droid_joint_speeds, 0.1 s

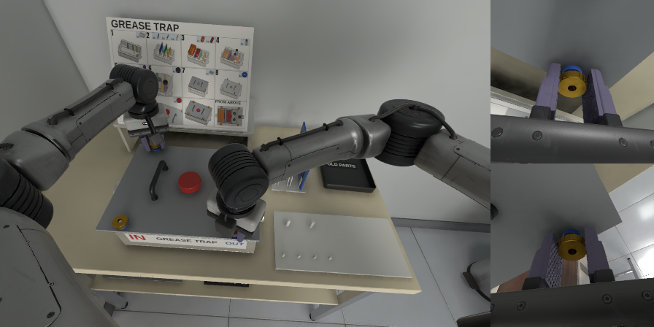R joints 81 -10 -92 96 81 -90 144, 334 184 179, 0 0 -100, -60 -80 0, 28. L joints 79 48 -82 76 83 -88 -143, 613 370 179, 0 0 -100, -17 99 0, 27. Torso joints 374. Base. Camera 129 223 615, 65 -15 -75, -17 -98 6

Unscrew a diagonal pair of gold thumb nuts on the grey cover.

[0.06, 0.00, -0.05, 0.00, 0.05, 0.07, -2.25, 1.00, -0.09, -0.02, 0.16, -0.01, -0.08, -0.08, 2.24, 1.00, 0.001, 0.000, 0.000, 0.00]
